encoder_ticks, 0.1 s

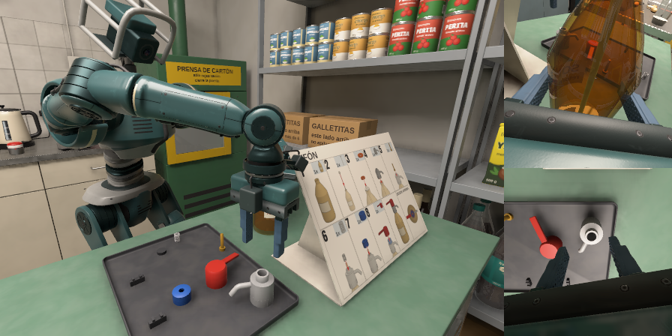R joints 105 22 -126 47 -59 79 120, 623 -254 123, -1 0 -100, 98 -20 -1, 58. L joints 77 33 -101 77 -6 40 -104, 533 -12 98, 4 -97 -25, -100 -4 -1, 92. Torso joints 392. Base. Camera 783 -618 382, -43 86 -29, 89 45 1
3238,2295,618,2582,1381,2945,3408,58,2924,2419,904,2919,1977,2500,865,92,392,0,0,2048

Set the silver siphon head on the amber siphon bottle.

3192,2296,646,2567,1348,2926,3494,58,2922,2418,904,2917,1977,2501,863,82,393,0,0,2048
